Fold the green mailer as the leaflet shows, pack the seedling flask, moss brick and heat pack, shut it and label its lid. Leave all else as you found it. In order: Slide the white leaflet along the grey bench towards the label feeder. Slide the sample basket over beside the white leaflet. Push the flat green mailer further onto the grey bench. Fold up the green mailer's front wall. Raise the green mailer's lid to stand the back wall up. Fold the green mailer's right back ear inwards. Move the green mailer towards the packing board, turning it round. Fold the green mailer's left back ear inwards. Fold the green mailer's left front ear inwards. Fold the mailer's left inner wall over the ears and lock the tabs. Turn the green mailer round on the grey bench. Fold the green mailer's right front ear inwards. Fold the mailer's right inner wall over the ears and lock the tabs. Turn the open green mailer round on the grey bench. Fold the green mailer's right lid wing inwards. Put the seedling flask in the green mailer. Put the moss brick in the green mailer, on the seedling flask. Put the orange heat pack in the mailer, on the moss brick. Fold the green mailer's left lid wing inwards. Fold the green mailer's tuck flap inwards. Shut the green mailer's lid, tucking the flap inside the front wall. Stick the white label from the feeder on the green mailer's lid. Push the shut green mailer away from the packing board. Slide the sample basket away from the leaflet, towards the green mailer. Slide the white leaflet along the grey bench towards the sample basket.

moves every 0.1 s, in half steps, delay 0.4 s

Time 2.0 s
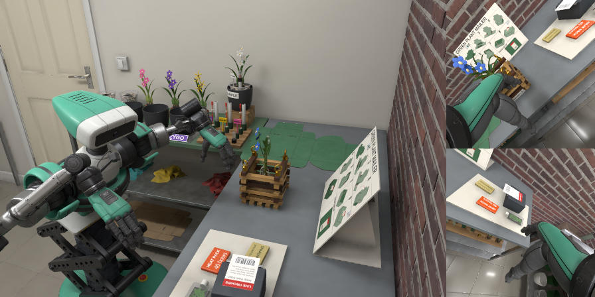C527 R430658445500600500585500447096t515488623i521606624m504606625r487607622l472604602e341655435 L490663548500600500415500553096t515512623i521394624m504394625r487393622l472396602e471656636

hold
R498496501 L498496501
R498486501e501494502 L498486501e500496497
R497472503499500498500e503484503 L497474503499500498500e499488496
R497460503e499470506 L496462501e496476495
R494458502e498464507 L496456501e495470494
R498446501e498452510 L497446500e492458494
R498442501e498448510 L498442501e491454495
R498446501e496448511 L498446501e490452498
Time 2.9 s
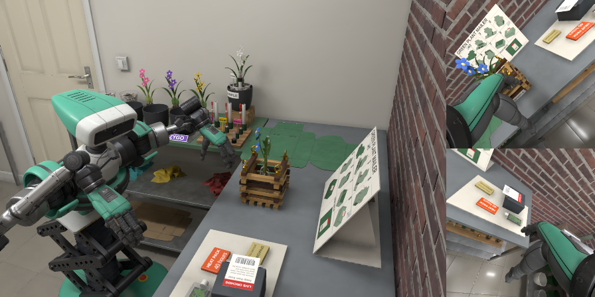C527 R430655445501600500585499447096t515488623i521606624m504606625r487607622l472604602e341653435 L490660548501600500415501553096t515512623i521394624m504394625r488393622l472396602e471655636

R500450500e495450509 L501450502e489454499
R502456499e493450511 L500456500e488456502
R500450500e493448511 L500450500499500498500e489454499
R500456500e492450509 L500454500e488454502
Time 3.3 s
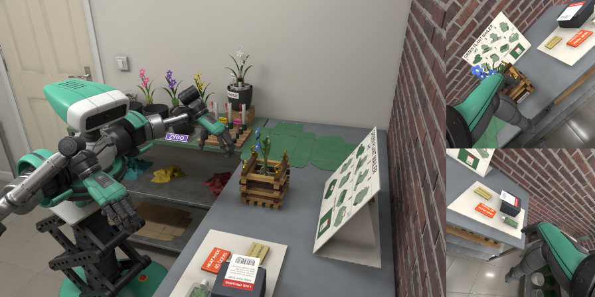C527 R430645446501600500585499447096t515488623i521606624m504606625r487607622l472604602e341644437 L489650549501600499415501553096t515512623i521394624m504394625r487393622l472396602e470647634

R500458500e494456508 L500458500e490460500
R500462500e494460508 L500464500e492462499
R500460500e496460508 L500460500e492464496
R500462500e495458507 L500462500e490462498
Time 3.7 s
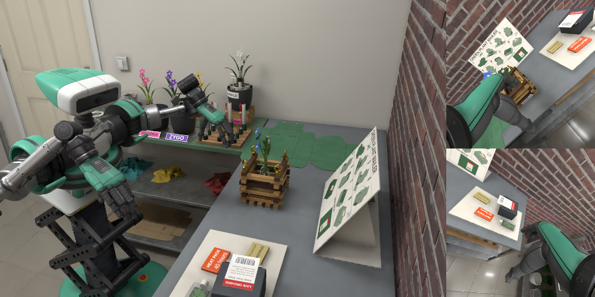C527 R430635446501600500585499447096t515488623i521606624m504606625r487607622l472604602e340634439 L489639549501600499415501553096t515512623i521394624m504394625r487393622l472396602e468637634

R500456500e496456508 L500456500e490458498
R500456500e496454508 L500456500e490456498
R500454500e496452508 L500454500500500500500e492456496
R500460500e496456508 L500460500e492462496
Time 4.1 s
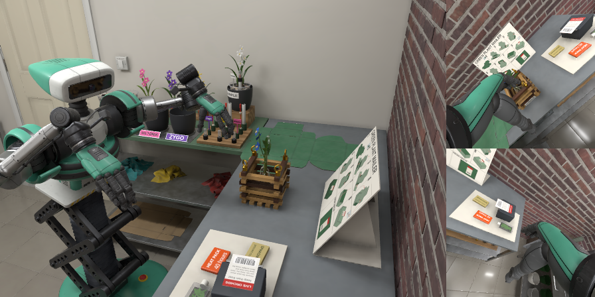C527 R430626446501600500585499447096t515488623i521606624m504606625r487607622l472604602e339625440 L489631549501600499415502553096t515512623i521394624m504394625r487393622l472396602e466629634

R500460500e496458508 L500462500e492462496
R502454499e498452507 L502454499e492458496
R502456499e498454507 L502456499e493458495
R501462502e499460506 L500460500e493464495
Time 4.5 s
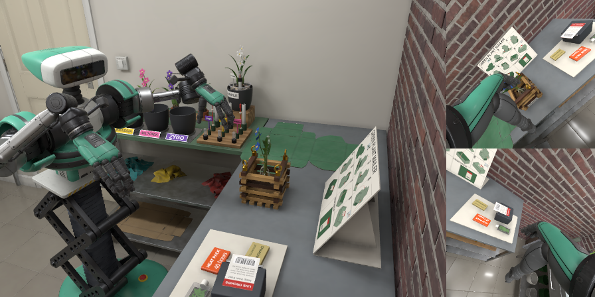C527 R430617446501600500585499447096t515488623i521606624m504606625r487607622l472604602e339615442 L489622549501600499415502553096t515512623i521394624m504394625r487393622l472396602e464621634

R501462502e498460507 L500462500501500502500e493466495
R502458499e498454507 L502458499e494462492
R500458497500500500500e497452505 L502460499e493462495
R500468500501500502500e497458505 L500466500e493468498
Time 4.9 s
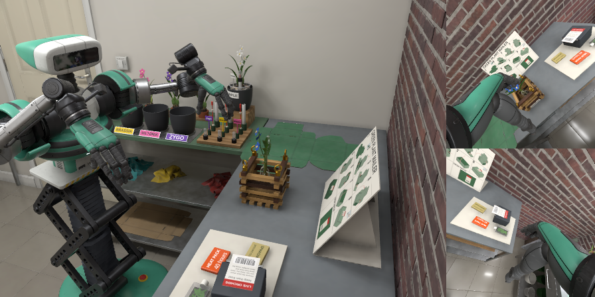C527 R430609446501600500585499447096t515488623i521606624m504606625r487607622l472604602e338606443 L490613549501600499415501553096t515512623i521394624m504394625r487393622l472396602e462613633

R500476500e498470504 L500476500e495480497
R502486499e500484503 L500486500e498494494
L502496499e501504492
L502500499
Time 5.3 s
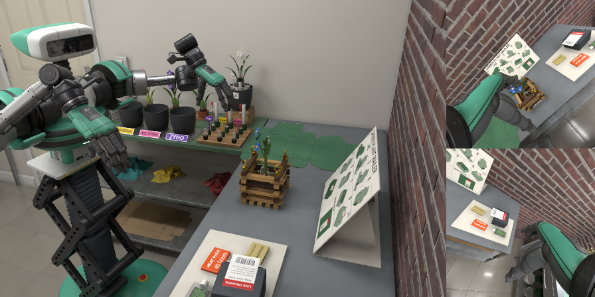C527 R430601445501600500585499447096t515488623i521606624m504606625r487607622l472604602e338597445 L490606548500600500415500553096t515512623i521394624m504394625r487393622l472396602e461605632

hold
hold
hold
hold
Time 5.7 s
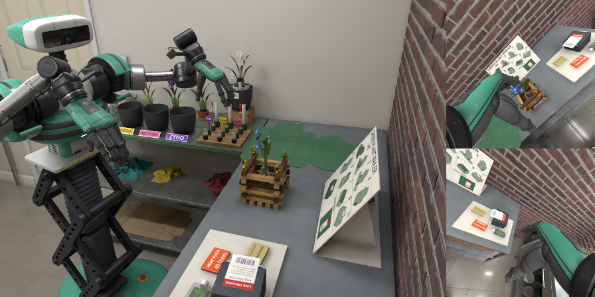C527 R430598445500600500585500447096t515488623i521606624m504606625r487607622l472604602e337593445 L490603548500600500415500553096t515512623i521394624m504394625r487393622l472396602e461603631

R500498503502500499500
R506502508505500496500
R511504517512502493500
R517504527521504488500e497504500
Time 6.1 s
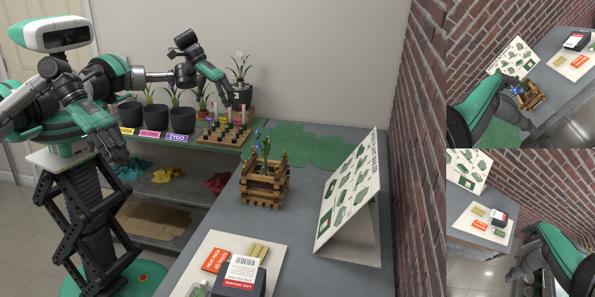C527 R430598445500600500585500447096t515488623i521606624m504606625r487607622l472604602e338594445 L490603548500600500415500553096t515512623i521394624m504394625r487393622l472396602e461604631

R523504538530506483500e492502499
R526504548539506481500e492506499
R530502558549508478500e489510499
R532496567561512476500e489512499
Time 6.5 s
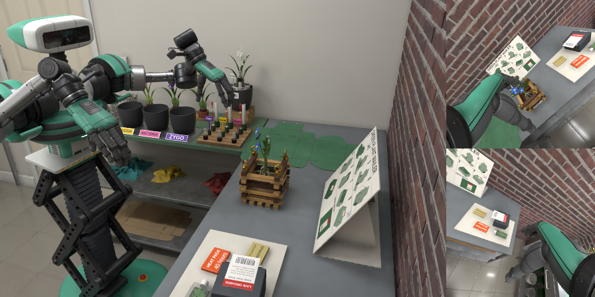C527 R431598446502600503585500447096t515488623i521606624m504606625r487607622l472604602e338594445 L490603548500600500415500553096t515512623i521394624m504394625r487393622l472396602e461604631

R534488573572516477500e486508499
R532478577583520479500e484512500
R528462575596524481500e482512500
R524450571607526485500e479514499
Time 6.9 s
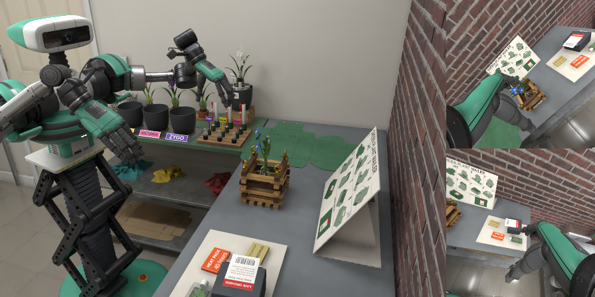C527 R437599457516594529583504444096t515488623i521606624m504606625r487607622l472604602e336595445 L490603548500600500415500553096t515512623i521394624m504394625r487393622l472396602e461604631

R521444558617528492500e479518499
R520430540627528497500e480514501
R518424516636528505500e480512501
R516426492644530512500e476512502
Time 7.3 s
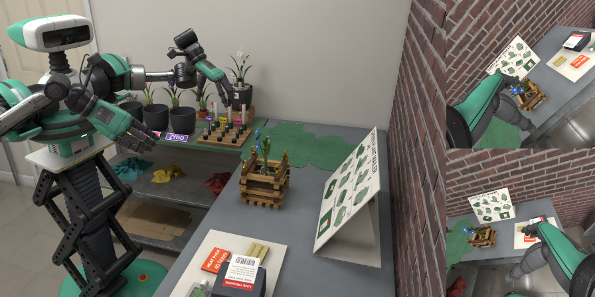C527 R444593474534561571577525441096t515488623i521606624m504606625r487607622l472604602e333597445 L490602548500600500415501553096t515512623i521394624m504394625r487393622l472396602e460603631

R515438465650528517500e476514502
R515448439656528520500
R512476413660526525500
R509498397662524525500
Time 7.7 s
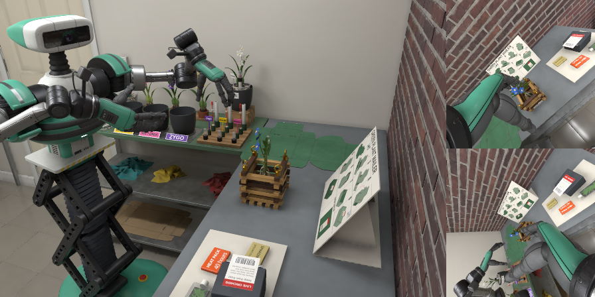C527 R449577484551489585568567468096t515488623i521606624m504606625r487607622l472604602e329600445 L490602548500600500415501553096t515512623i521394624m504394625r487393622l472396602e461603631

R506530387664524524500
R500558386663526522500
R493586390659528520500
R484606402653530517500e478506505
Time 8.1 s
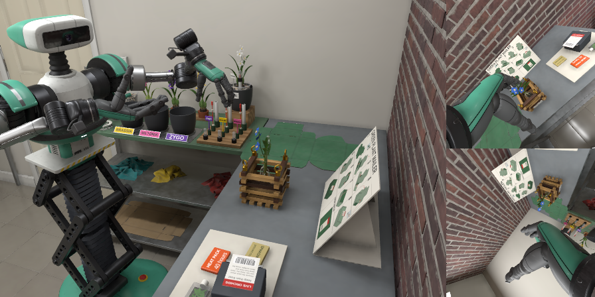C527 R453566473568436536557577529096t515488623i521606624m504606625r487607622l472604602e324603445 L490603548500600500415500553096t515512623i521394624m504394625r487393622l472396602e461604631

R474624418646534515500e478502505
R464630434638540514500e478502505
R455636451629544513500e480500504
R451632468618546512500
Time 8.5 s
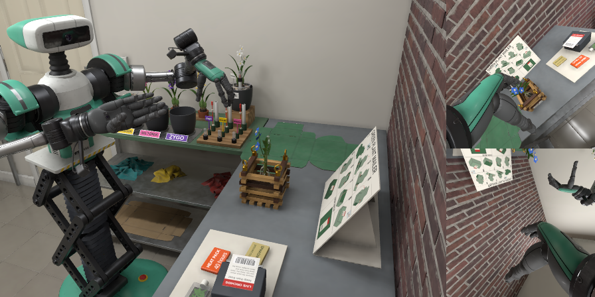C527 R453577444576465445561509579096t515488623i521606624m504606625r487607622l472604602e319605446 L490602548500600500415501553096t515512623i521394624m504394625r487393622l472396602e461603631

R445628483606548509500
R444614494593548509500
R443602503581548511500
R444588510569544511500
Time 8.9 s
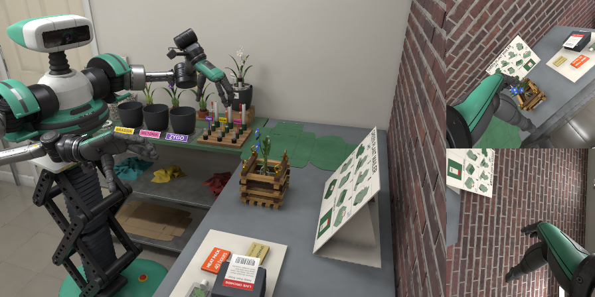C527 R446606429558540429580453538096t515488623i521606624m504606625r487607622l472604602e315606447 L490602548500600500415501553096t515512623i521394624m504394625r487393622l472396602e461603631

R449574513556540511500
R456558513544534510500
R465544513536528509500
R473532512526520507500
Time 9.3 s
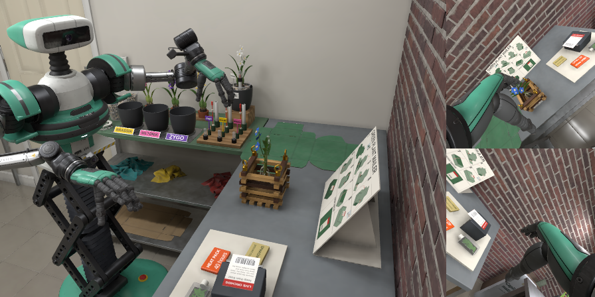C527 R434632428533584456585454476096t515488623i521606624m504606625r487607622l472604602e312606448 L490602548500600500415501553096t515512623i521394624m504394625r487393622l472396602e461604631

R482520507515512506500
R491508502505506503500
hold
R501498502500500500500
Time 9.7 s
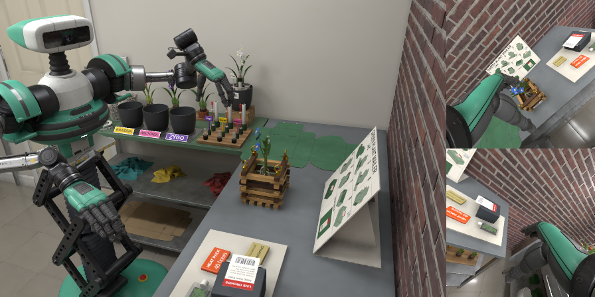C527 R424646432519596481577473443096t515488623i521606624m504606625r487607622l472604602e310606449 L490602548500600500415501553096t515512623i521394624m504394625r488393622l472396602e461604631

hold
hold
B501501499
B505506494
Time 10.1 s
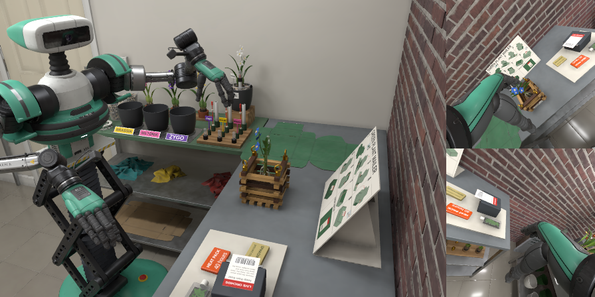C527 R421648433516598486574479436096t515488623i521606624m504606625r487607622l472604602e310606449 L490602548500600500415501553096t515512623i521394624m504394625r487393622l472396602e461604631

R500500500 B512515486
B521525476
B529533468
B536539462
B540544457
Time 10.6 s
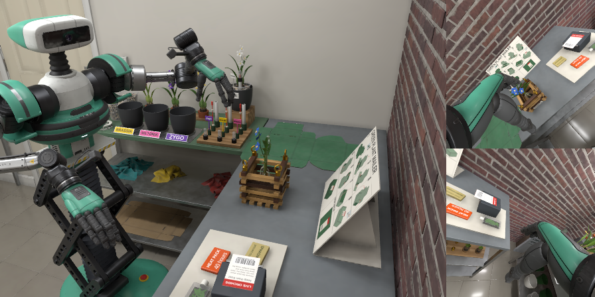C527 R421648433516598486574479436096t515488623i521606624m504606625r487607622l472604602e310606449 L491602547501600500416501554096t515512623i521394624m504394625r488393622l472396602e462604630

B542547454
B542547453
B541545455
B538541458
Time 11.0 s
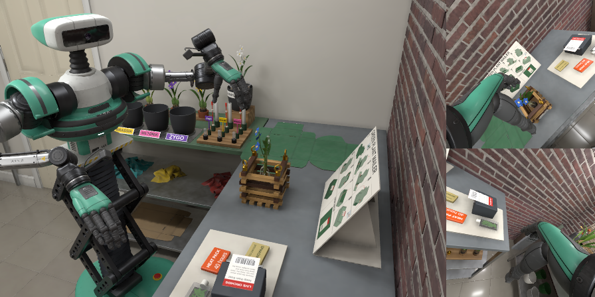C527 R426648433514598485567479429096t515488623i521606624m504606625r487607622l472604602e316606458 L507602540501600499421501561096t515512623i521394624m504394625r487393622l472396602e482604626

B532536464
B525529471
B518521480
B510511489
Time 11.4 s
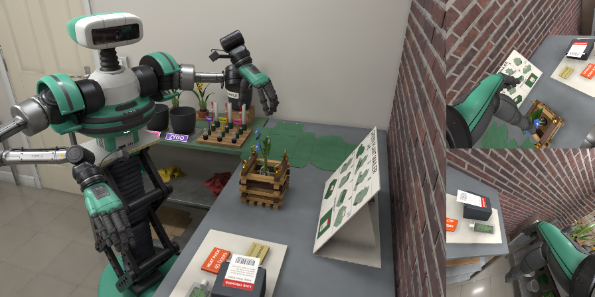C527 R433648431512598483558479421096t515488623i521606624m504606625r487607622l472604602e326606470 L527603527500600499430500571096t515512623i521394624m504394625r487393622l472396602e513604615

hold
hold
hold
hold
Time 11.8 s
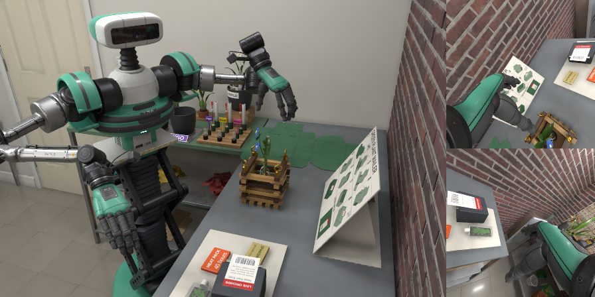C527 R437649429511598482552479417096t515488623i521606624m504606625r487607622l472604602e334606477 L538603518500600500435500576096t515512623i521394624m504394625r488393622l472396602e533604606

hold
hold
hold
hold
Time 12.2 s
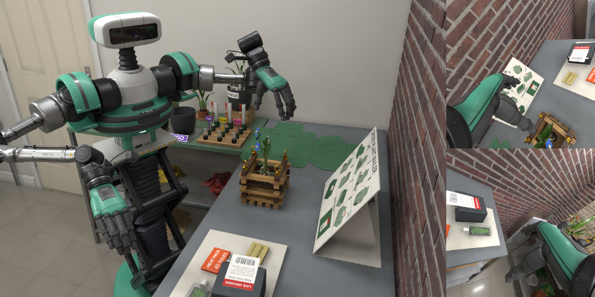C527 R435648429511598482551479417096t515488623i521606624m504606625r487607622l472604602e335606478 L536602518501600500435501576096t515512623i521394624m504394625r488393622l472396602e534604605

Lt502499501i500497499m500496500r500501500l500501500
Lt500485501i502490496m500483495r500511501l500511506
Lt498475502i502492497m500481494r499519503l497515507
Lt499458501i503493497m500482493r497519502l496517506
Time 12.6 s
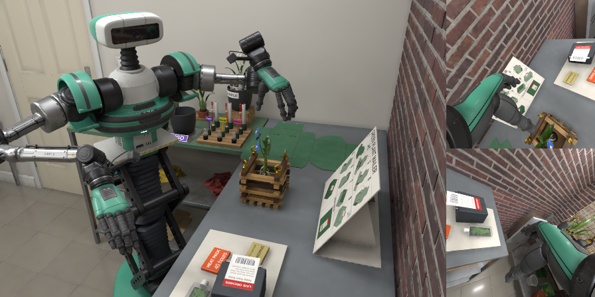C527 R437648429511598482551479417096t515488623i521606624m504606625r487607622l472604602e335606478 L537603518500600500435500576096t515512623i521394624m504394625r487393622l472396602e534604605

Lt501460497i502493496m500482491r497519500l497517505
Lt505458488i501493496m500484491r499519499l499517503
Lt507460480i501493496m501488492r501518497l501517502
Lt507466478i501493495m501491494r502517496l504516500
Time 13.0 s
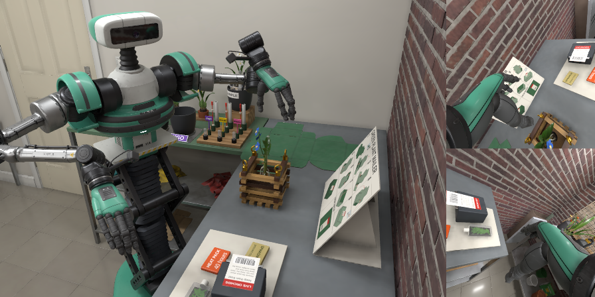C527 R436648429511598482551479417096t515488623i521606624m504606625r487607622l472604602e335606478 L537602518500600500435501576096t514493625i523386621m504377621r487407624l470409609e534604605

Lt505477484i501493496m500494496r502517495l505515499
Li500493495m500495497r502516493l506515497
Lt501495496m500495496r502515492l505512497
Li500493495m500495496r502514491
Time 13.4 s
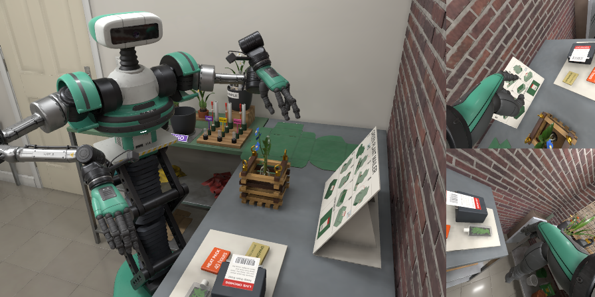C527 R436648429511598482551479417096t515488623i521606624m504606625r487607622l472604602e335606478 L537602518500600500435501576061t519446615i524381618m504359611r485428623l469430613e534604605

Lt504500499i501493495m500495496r502513490l502506497
Li501493495r502512489
L514512517498496501500t504501500i501494494m500499499r502511489l502504498
L542534548494492505500t505501500i501494494r501510488l503504497
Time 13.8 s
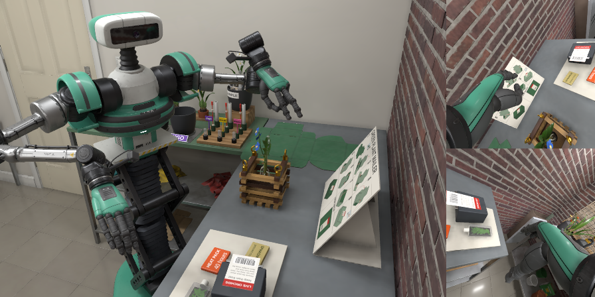C527 R436648429511598482551479417096t515488623i521606624m504606625r487607622l472604602e335606478 L537602518500600500435501576046t524423599i525375614m504350605r488452613l477450610e534604605

L565552573491488508500t505502501i501494494r501509487
L574556584489486509500t505502501i501494494r501506489l502502498
L571556584489486509500t505502501i500494494r501503491l502502497
L570556582489486509500t504499499i500494494r500501493
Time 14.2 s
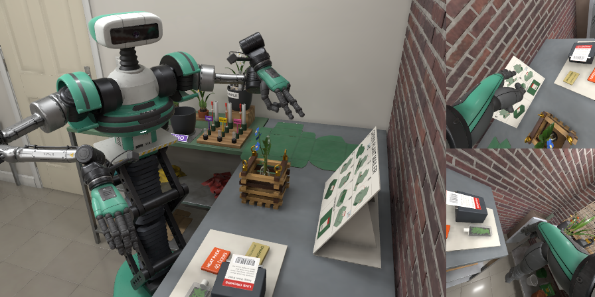C527 R436649429511598482551479417096t515488623i521606624m504606625r487607622l472604602e335606478 L539604520500600499434501575052t529424599i525368609m504347602r491467600l478456607e534604606

L569558581491486508500t504498498i500494494r500500494l503502497
L570558580491484508500t503498498i501494494r500499494l504503496
L571558581490484510500t504500498i501495493r500499495l506505495
L573556583489484509500t505501499i501496494r500498495l507503495
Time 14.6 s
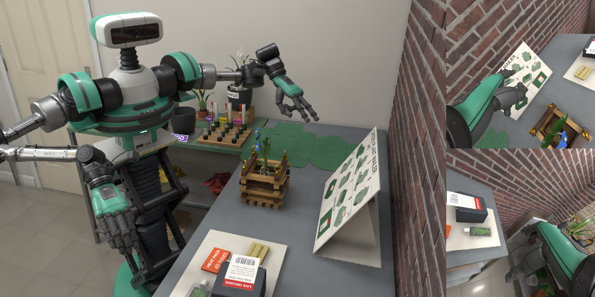C527 R436648429511598482551479417096t515488623i521606624m504606625r487607622l472604602e335606478 L553616536494599491427502569056t535426600i526364605m504346602r492474586l479462603e531606630

L573556583489486509500t505501500i501496495r500498495l506499498e460448546
L570558582491486508500t505500499i500496495r500498495l505498498e470466530
L570560580491486508500t503499498r500498495l505498498e480480519
L570562577491486508500t503499497r499498495e487494513
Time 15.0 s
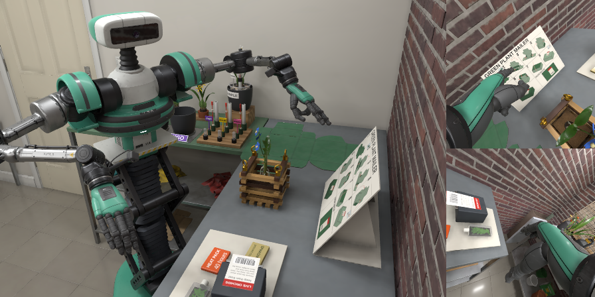C527 R436648429511598482551479417096t515488623i521606624m504606625r487607622l472604602e335606478 L567627552489598483420501561057t540424597i527358599m504346602r491473578l478468597e521596651

L570568564491486508500t503499498r499497496l504497499e501512502
L571580543494490505500t503499498r500497496l504497498e517530486
L567592515497494503500t503499498r500498498
L561600489498496501500t503499498l504497498
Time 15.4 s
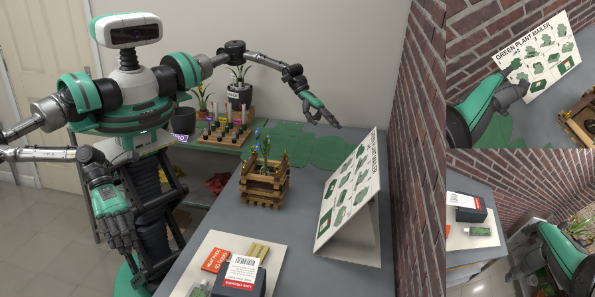C527 R436648429511598482551479417096t515488623i521606624m504606625r487607622l472604602e335606478 L581639568485596475415501553058t546424596i527356596m504346602r491470572l481471593e514588658

L557602472t504499498l504498498
L555602463t504499498l504498497
L543582470t504499498l503498497
L520544484t503499497l503498497
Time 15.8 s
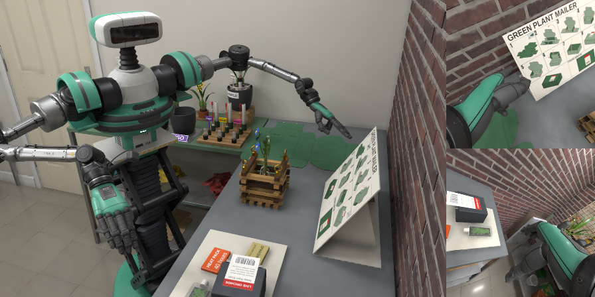C527 R436648429511598482551479417096t515488623i521606624m504606625r487607622l472604602e335606478 L595655575484594470412500547057t550423593i526355596m504346602r491467567l482471589e517593655

Lt503499497l503498497
Lt503499497l503498497
Lt503499497l503498497
Lt503499497l503498497
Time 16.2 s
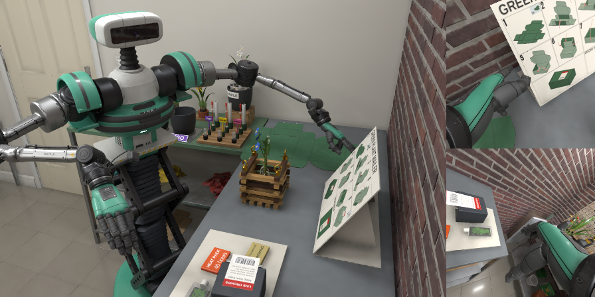C527 R436649429511598482551479417096t515488623i521606624m504606625r487607622l472604602e335606478 L605674569483594469412499547056t555422591i526355596m504346602r491467567l484471585e525607644

Lt503499497l503498496
L502500499t503499497
L502498499t502499497l502499496
Ll502499496
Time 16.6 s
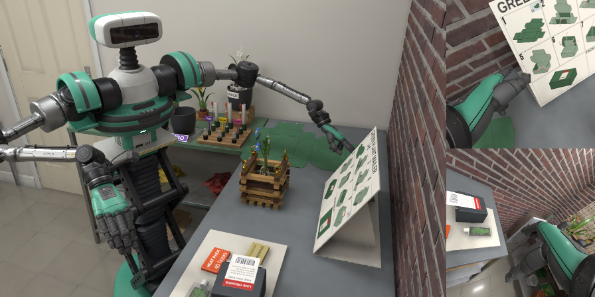C527 R436648429511598482551479417096t515488623i521606624m504606625r487607622l472604602e335606478 L605674569484594470412500547054t558420587i526355596m504346602r491467567l484471581e525608643

hold
Lt500500501l502499496
Lt499501502l502499496
L499500498l502499496
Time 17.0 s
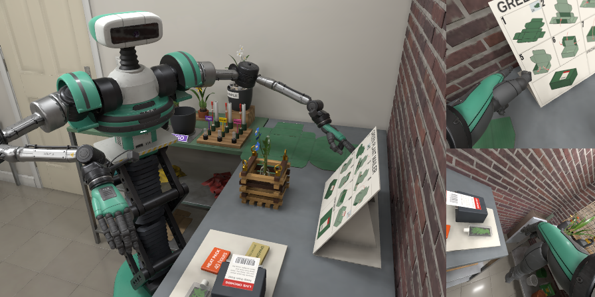C527 R436648429511598482551479417096t515488623i521606624m504606625r487607622l472604602e335606478 L605674569484594470412500547053t562419583i526355596m504346602r491466566l484470578e525608642

L494500487l502499496
L490500475t499500501l502499496
L488498466500502500500l502499496
L487498462l502499495
L481500448500504500500
